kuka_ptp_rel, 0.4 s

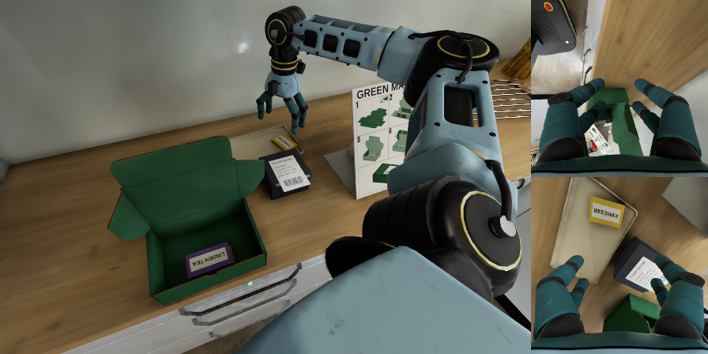R joints 115 74 -116 85 -82 90 1, 469 -462 170, -2 2 -100, -99 -16 2, 93, tips 19 -55 131, 19 55 131, -19 55 131, -19 -55 131. L joints 76 84 -76 126 -76 62 33, 420 216 170, 21 -49 -85, 97 -2 25, 39, tips 18 28 131, 19 -27 131, -19 -27 131, -19 27 131. Torso joints 772. Base. Head -44 50. Camera 109 -54 568, 46 -45 -77, -69 -72 0

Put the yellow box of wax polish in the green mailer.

R: PTP_REL {A1 -12.29, A2 -9.40, A3 -1.62, A4 -21.57, A5 6.67, A6 -10.07, A7 -0.94}
R: GRIP(87.5)
R: SET_thumb({thumb_x 0.0, thumb_y 1.7, thumb_z 0.0})
R: SET_index({index_x 0.0, index_y -2.3, index_z 0.3})
R: SET_middle({middle_x 0.0, middle_y -2.4, middle_z -0.1})
R: SET_ring({ring_x 0.0, ring_y 1.5, ring_z -0.1})
L: PTP_REL {A1 -0.01, A2 0.16, A3 0.00, A4 0.14, A5 0.03, A6 -0.05, A7 -0.03}
L: GRIP(39.1)
